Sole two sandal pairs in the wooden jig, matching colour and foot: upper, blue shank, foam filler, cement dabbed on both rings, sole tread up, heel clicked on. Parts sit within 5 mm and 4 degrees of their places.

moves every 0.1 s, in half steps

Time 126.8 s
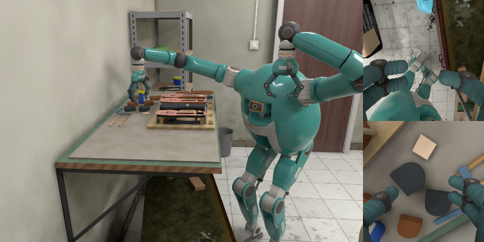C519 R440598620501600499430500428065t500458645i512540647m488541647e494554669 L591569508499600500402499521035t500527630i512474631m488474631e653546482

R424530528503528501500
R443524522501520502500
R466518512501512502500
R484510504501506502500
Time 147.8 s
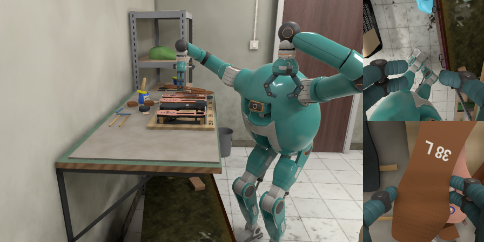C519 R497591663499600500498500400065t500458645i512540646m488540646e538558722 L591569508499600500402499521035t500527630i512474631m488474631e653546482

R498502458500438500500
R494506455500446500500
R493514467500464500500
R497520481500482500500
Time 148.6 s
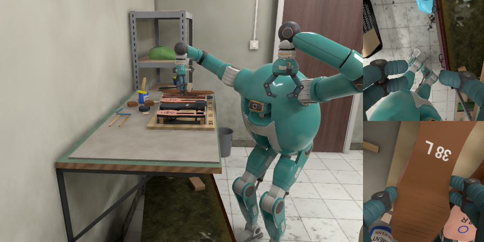C519 R496594654498600499533500406065t500458645i512540646m488540646e531556719 L591569508499600500402499521035t500527630i512474631m488474631e653546482

R501498502500500500500
hold
R500500500502500499500
R502508499504504495500
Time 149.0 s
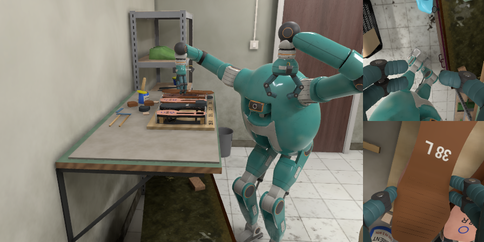C519 R496594655499600500532501405065t500458645i512540646m488540646e531556719 L591569508499600500402499521035t500527630i512474631m488474631e653546482

R502516499508506493500
R500520500506504494500
R500518500
R500510500
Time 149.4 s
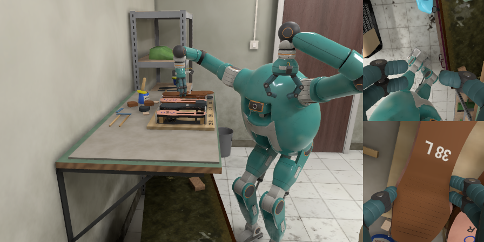C519 R496598655502600503530502405065t500458645i512539646m488540646e530555717 L591569508499600500402499521035t500527630i512474631m488474631e653546482

hold
hold
hold
R500498500
R500494500
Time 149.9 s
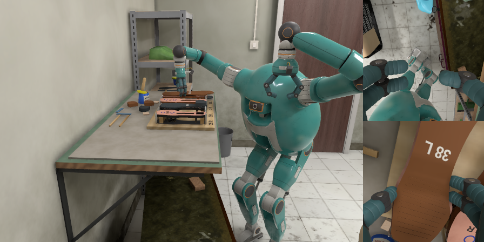C519 R496598655502600503530502405065t500458645i512539646m488540646e530555717 L591569508499600500402499521035t500527630i512474631m488474631e653546482

hold
R500500500502502499500
R502506499
R500510500
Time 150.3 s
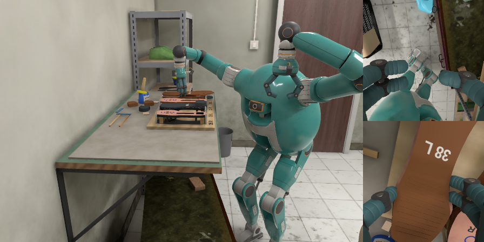C519 R496598654503600504529503404065t500458645i512539646m488539646e529555717 L591569508499600500402499521035t500527630i512474631m488474631e653546482

R500512500
R500500500
hold
hold
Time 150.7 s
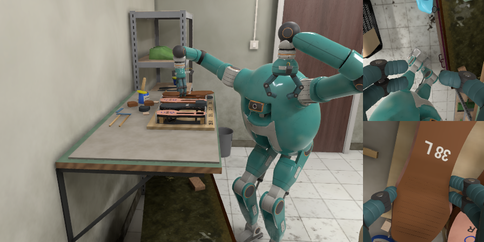C519 R496598654503600503529502404065t500458645i512539646m488539646e530555717 L591569508499600500402499521035t500527630i512474631m488474631e653546482

hold
hold
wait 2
R501496502
R501494502
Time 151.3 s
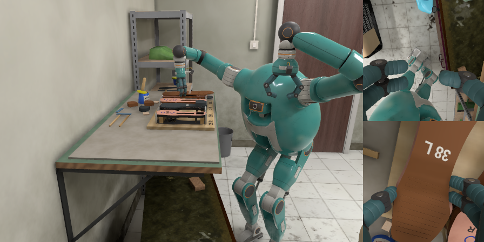C519 R496597655503600504529503404065t500458645i512539646m488539646e529555717 L591569508499600500402499521035t500527630i512474631m488474631e653546482

hold
R500502500502498499500
R502508499
R502510499
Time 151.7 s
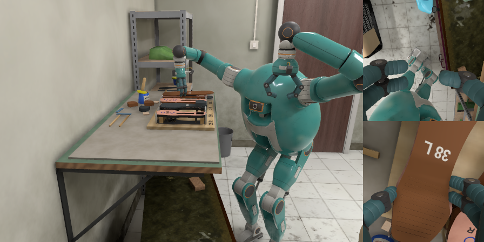C519 R497598655503600504530503405064t500457645i512539646m488539646e529555717 L591569508499600500402499521035t500527630i512474631m488474631e653546482

R500514500
R500518500
R500498500i500482498m500481497
hold
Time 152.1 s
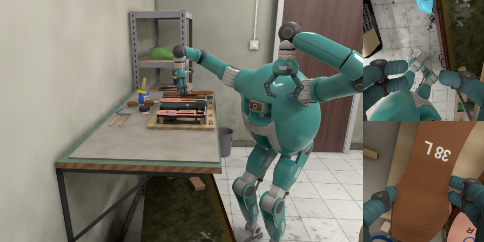C519 R497598654504600504530503405065t500457645i512539646m488539646e529555717 L591569508499600501402499521035t500527630i512474631m488474631e653546482

R498500501
hold
hold
hold
hold
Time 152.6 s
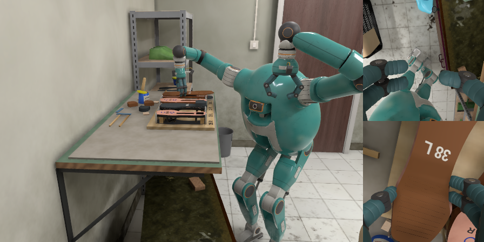C519 R496598655503600505530503405065t500457645i512539646m488539646e529555717 L591569508499600500402499521035t500527630i512474631m488474631e653546482

R500496500
R502494499
R502498499501500502500
R502504499
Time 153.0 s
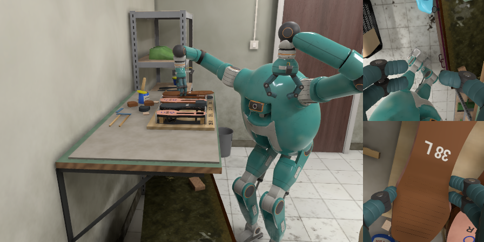C519 R497597654503600505530504405065t500457645i512539646m488539646e529555717 L591569508499600500402499521035t500527630i512474631m488474631e653546482

R502510499501500502500
R500512500
R500512500
R501516502
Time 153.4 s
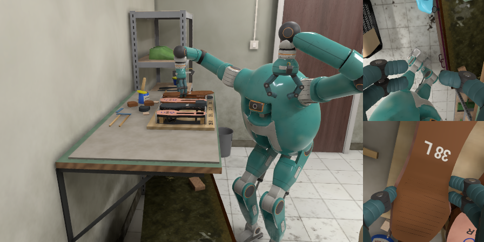C519 R497598654502600505530504405065t500457645i512539645m488539646e529554717 L591569508499600501402499521035t500527630i512474631m488474631e653546482

R501516502
R498500501502500499500
hold
hold
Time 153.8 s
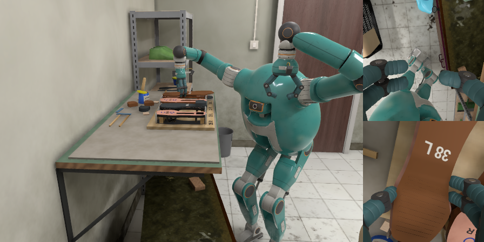C519 R497598654503600504530503405065t500457645i512539646m488539646e530555717 L591569508499600501402499521035t500527630i512474631m488474631e653546482

hold
hold
hold
R501500502t500516498i500488499m500488499
R501500502503500501500t500503500i500498500m500498500
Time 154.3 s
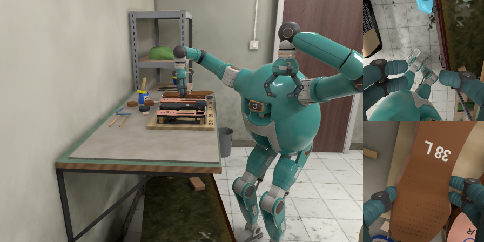C519 R497598654502600505530504405066t500457645i512540646m488540646e530554717 L591569508499600500402499521035t500527630i512474631m488474631e653546482

Rt500499500i500501500m500501500
R500500500t500498500i500502500m500502500
R500492500t500498500i500503500m500503500
R500482500t500495500i500507500m500507500
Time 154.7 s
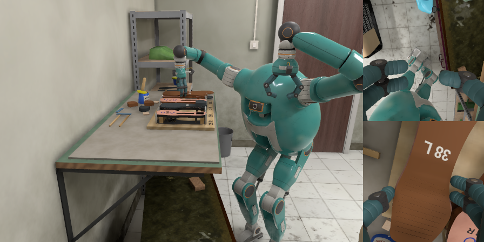C519 R497597655502600506530505405073t500453645i512543646m488543646e529554717 L591569508499600500402499521035t500527630i512474631m488474631e653546482

R500464500t500490500i500512500m500512500
R500450500t500492500i500509500m500509500
R500458500t500497500m500505500
R500472500i500501500m500501500
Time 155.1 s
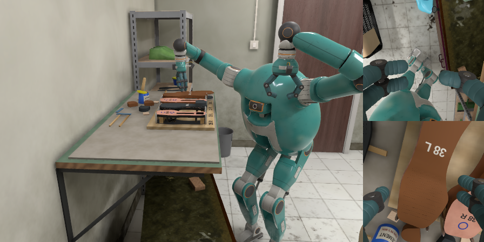C519 R497588654502600506530505405090t500446645i512552646m488553646e527554715 L591569508499600500402499521035t500527630i512474631m488474631e653546482

hold
R500496500
hold
hold
R491502500500508500500t500505500i500494500m500495500
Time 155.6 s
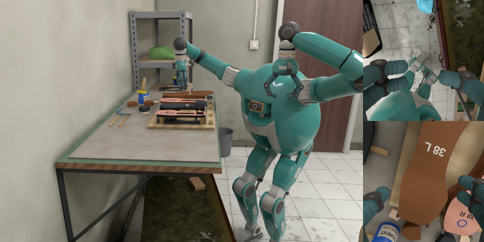C519 R497587654502600506529505405089t500446645i512552646m488553646e527553715 L591569508499600500402499521035t500527630i512474631m488474631e653546482

R482504501498518501500t500512500i500488500m500488500
R466504500499532503500t500507501i500494501m500494501
R453504498499544503500t500499500i500497500m500497500
R443504497499554503500t500504500i500496500m500496500
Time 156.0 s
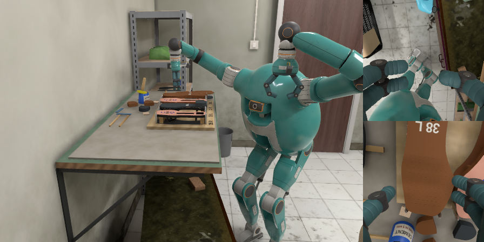C519 R488588654502600504503504400075t500453646i512544646m488545647e525553713 L591569508499600500402499521035t500527630i512474631m488474631e653546482

R439506497499558503500i500492500m500492500
R439506497500558504500t500500499i500497500m500497500
R440506498498558505500t500501500i500498500m500498500
R439504497497558504500t500501500i500501500m500501500
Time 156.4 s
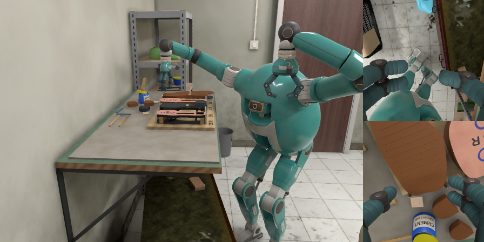C519 R475589654501600503459503409067t500456646i512540646m488540647e520552709 L591569508499600500402499521035t500527630i512474631m488474631e653546482

R439504497497558504500t500503500
R439508497499558503500
R440512498499558503500t500501500
R442524498499556503500
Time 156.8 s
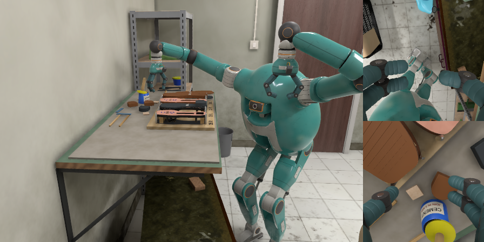C519 R462592653501600501424501435065t500458645i512540646m488541647e514552704 L591569508499600500402499521035t500527630i512474631m488474631e653546482

R443538497499554503500
R449546498499548503500
R456548499499542503500
R468538499499532503500
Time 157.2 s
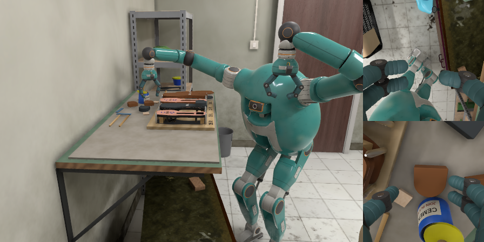C519 R451602652500600500406500465065t500458646i512540646m488541647e509554699 L591569508499600500402499521035t500527630i512474631m488474631e653546482

R479524500498520501500
R490512499
hold
hold
hold
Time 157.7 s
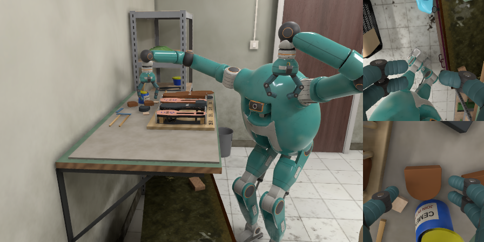C519 R449604652500600500404500471065t500458646i512540646m488541647e508555698 L591569508499600500402499521035t500527630i512474631m488474631e653546482

R502514499500502500500
R501528497
R501534497
R501530497
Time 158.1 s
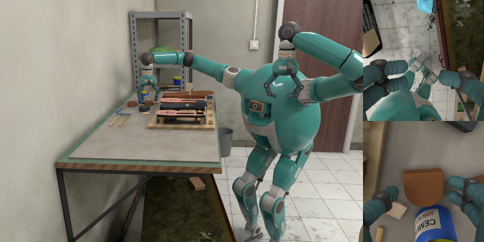C519 R449609652500600500404500472065t500458646i512540646m488541647e508556698 L591569508499600500402499521035t500527630i512474631m488474631e653546482

R500518500
hold
hold
R501502502t500504500i500496500m500496500
Rt500505500i500495500m500495500
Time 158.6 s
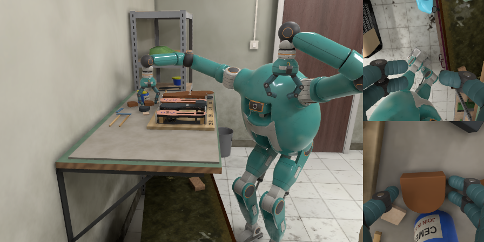C519 R449611652500600500404500472064t500459646i512539646m488540647e508556699 L591569508499600500402499521035t500527630i512474631m488474631e653546482

R500502500t500505500i500495500m500495500
Rt500505500i500495500m500495500
Rt500505500i500495500m500495500
Rt500505500i500495500m500495500
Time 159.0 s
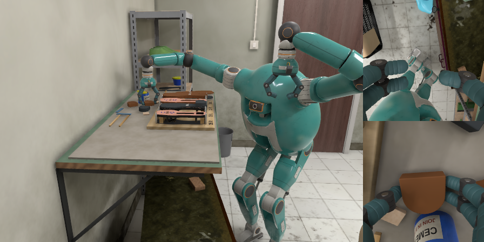C519 R449611652500600500404500472052t500465646i512534647m488534647e508556699 L591569508499600500402499521035t500527630i512474631m488474631e653546482

Rt500501500i500499500m500499500
Rt500513497i500491498m500491498
Rt500525493i500482496m500482496
R500498500t500533488i500474493m500475493
R503484501m500475493
R505466502500504500500t500532487i500473492m500473492
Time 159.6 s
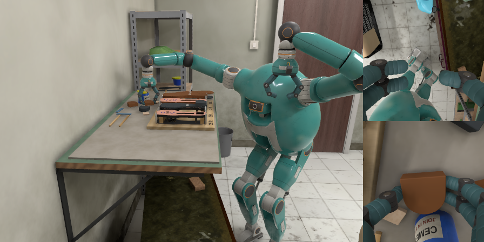C519 R450610652500600500404500471047t500468645i512533646m488532646e508556699 L591569508499600500402499521035t500527630i512474631m488474631e653546482

R515446503500516500500t500532488
R530430504500530500500
R541428505500540500500
R547434506500548500500
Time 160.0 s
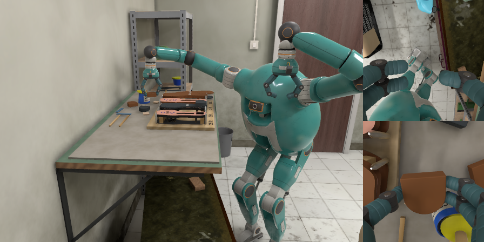C519 R455597653500600500400500491047t500468645i512533646m488532646e511553701 L591569508499600500402499521035t500527630i512474631m488474631e653546482

R552448508502552499500
R555464509501556497500
R558478510499560498500
R559490509500560500500
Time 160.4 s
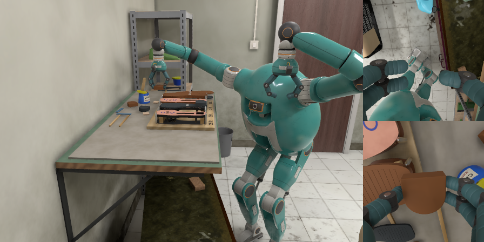C519 R467588655500600500405500532047t500468645i512533646m488532646e517552706 L591569508499600501402499521035t500527630i512474631m488474631e653546482

R558496507500560500500
R554498507499556498500
R540498506499542498500
R525500504500526500500e513504511
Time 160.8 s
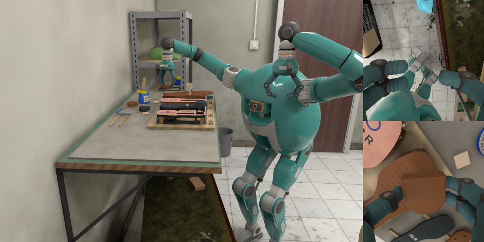C519 R478587656500600500425500566047t500468645i512533646m488532646e524550712 L591569508499600501402499521035t500527630i512474631m488474631e653546482

R510500501500512500500
R503500501
R500500500
hold
hold
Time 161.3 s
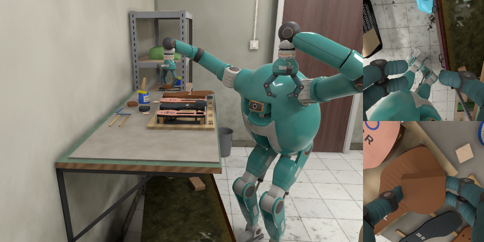C519 R480587656500600500429500570047t500468645i512533646m488532646e525551713 L591569508499600500402499521035t500527630i512474631m488474631e653546482

B502504495
B506511487
B510519478
B514525471
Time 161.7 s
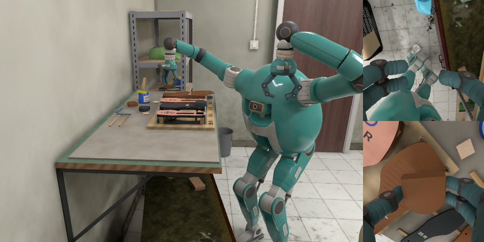C519 R482587657500600500431500573047t500468645i512533646m488532646e529551711 L587569505499600500403499525035t500527630i512474631m488474631e649546477

B516530466
B517531464
B517531464
B515528467
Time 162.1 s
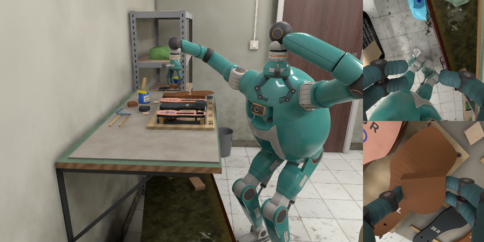C519 R489587657500600500439500579047t500468645i512533646m488532646e542551706 L578569493499600501406499535035t500527630i512474631m488474631e635546460

B513523472
B509517480
B505510489
B502504495
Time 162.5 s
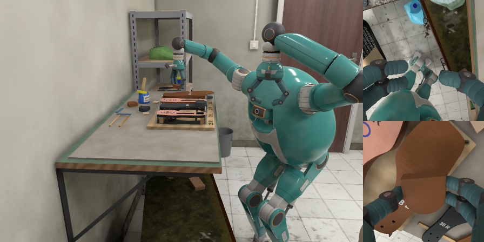C519 R493587656500600500445500583047t500468645i512533646m488532646e549551702 L571570487499600501409499541035t500527630i512474631m488474631e627546450

B502505493
B503513486
B506521477
B508527471
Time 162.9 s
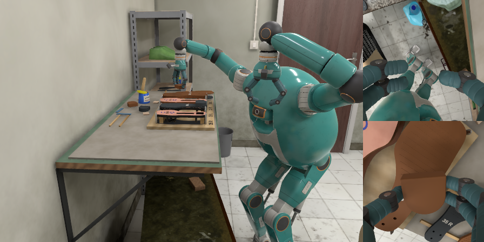C519 R497588657500600500448500585047t500468645i512533646m488532646e554551700 L568569485499600500410499545035t500527630i512474631m488474631e622546445

B509531467
B510532465
B510531465
B509529468
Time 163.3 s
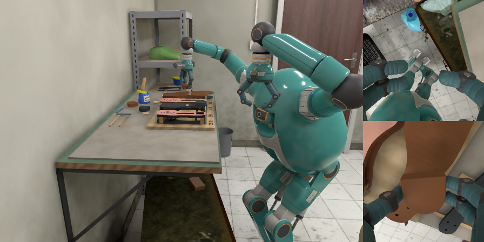C519 R507587655500600500457500590047t500468645i512533646m488532646e568551693 L559569477499600501416499554035t500527630i512474631m488474631e609546432

B507525473
B505519480
B503511487
hold
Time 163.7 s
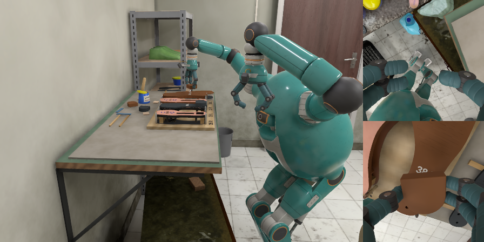C519 R513587653500600500463500593047t500468645i512533646m488532646e576551687 L553570473499600501419499559035t500527630i512474631m488474631e600546425

hold
hold
hold
hold
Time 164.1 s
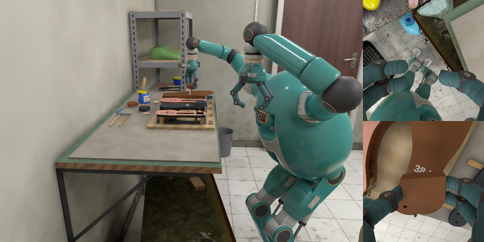C519 R512587654500600500463500593047t500468645i512533646m488532646e576551687 L553569473499600501419499559035t500527630i512474631m488474631e600546425

hold
hold
R506500499500508500500
R516500496500518500500
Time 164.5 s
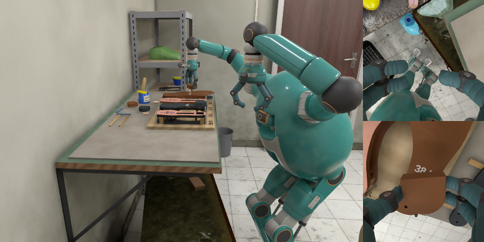C519 R513587654500600500465500594047t500468645i512533646m488532646e577551687 L553569473499600501419499559035t500527630i512474631m488474631e600546425

R530502493500532500500
R540504490500544500500
R546506489500548500500
R543512488497546499500
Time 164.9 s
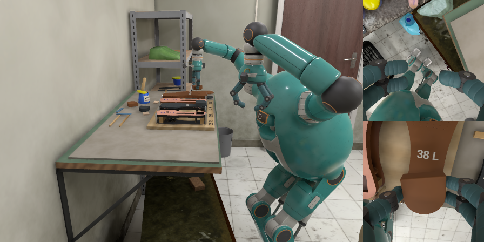C519 R521588652500600500494500600047t500468645i512533646m488532646e584550688 L553569473499600501419499559035t500527630i512474631m488474631e600546425

R530518493498532501500
R514522497500516500500
R504514500499506498500
R502506499499502498500
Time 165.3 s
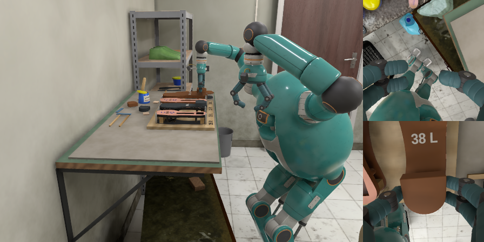C519 R525592651500600500510500599047t500468645i512533646m488532646e589550689 L553569473499600501419499559035t500527630i512474631m488474631e600546425

R500500500
hold
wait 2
R500502500
R500506500
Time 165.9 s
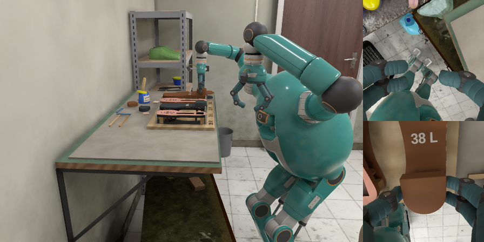C519 R525592651500600499510501599048t500468645i512533646m488532646e589550689 L553569473499600501419499559035t500527630i512474631m488474631e600546425

R500508500
R500510500501500502500
R500510500e501506502
R501510502
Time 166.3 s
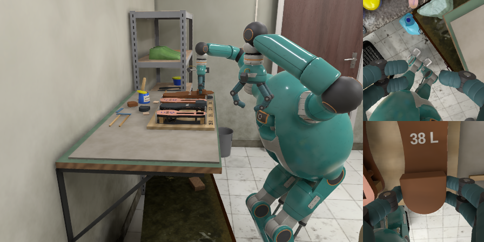C519 R525594651499600500510500599048t500468645i512533646m488532646e589550689 L553569473499600501419499559035t500527630i512474631m488474631e600546425

R500512500
R500512500
hold
R500500500
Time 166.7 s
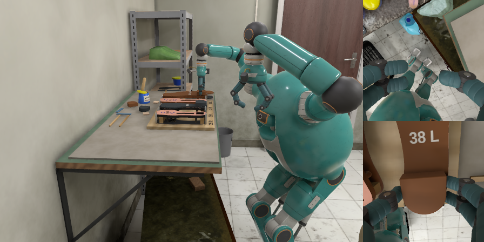C519 R525596651499600500510500599048t500468645i512533646m488533646e589550689 L553569473499600501419499559035t500527630i512474631m488474631e600546425

hold
hold
hold
hold
hold
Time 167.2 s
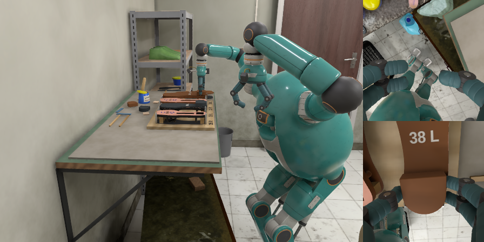C519 R525596651499600500510500599048t500468645i512533646m488532646e589550689 L553569473499600501419499559035t500527630i512474631m488474631e600546425

R500506500
R500512500
R500516500t500531489i500472492
R500520500
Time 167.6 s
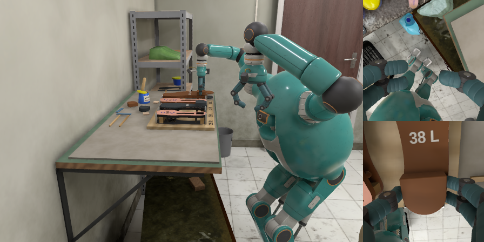C519 R525596651499600500511500599048t500468645i512533646m488533646e590550689 L554569473499600501419499559035t500527630i512474631m488474631e600546425

R500524500t500532488i500473493m500474493
R500524500
hold
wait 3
R498516501
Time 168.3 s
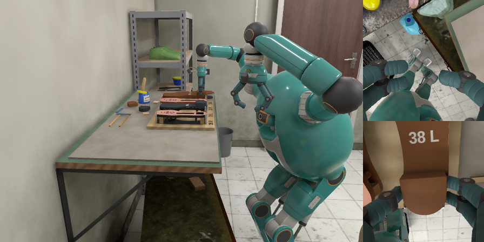C519 R525596651498600501511500599048t500468645i512533646m488533646e590550689 L554569473499600501419499559035t500527630i512474631m488474631e600546425

R500508500
R500504500
R500500500499500498500
R500498500
